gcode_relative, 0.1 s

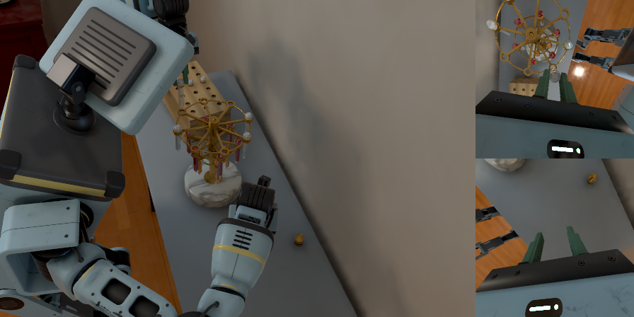R 479 -173 221, 6 25 -97, 97 -26 0, 45. L 355 236 389, 4 -26 -96, -99 -14 0, 20. Base. Camera 282 -807 1220, 16 65 -74, 98 -18 5

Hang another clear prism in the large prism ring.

T2 G91 G1 X0.0 Y-0.2 Z-3.5 A0.0 B0.0 C0.0 S0.0
